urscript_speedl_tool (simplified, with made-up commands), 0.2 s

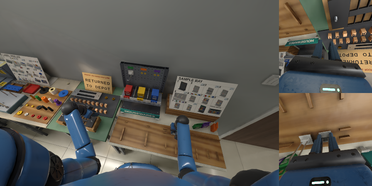R 285 891 298, 0 100 0, -98 0 20, 25. L -325 709 373, 26 91 33, -80 1 60, 24. Base. Camera 925, 0 78 62, 100 0 0

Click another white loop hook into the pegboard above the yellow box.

right: speedl(in_tool([-0.003, 0.001, -0.081, 0.00, 0.00, 0.00]), a=5)
right: rq_move(254)
left: speedl(in_tool([0.000, 0.000, 0.000, 0.00, 0.00, 0.00]), a=5)
left: rq_move(190)
set_base([0.000, 0.000, 0.00])
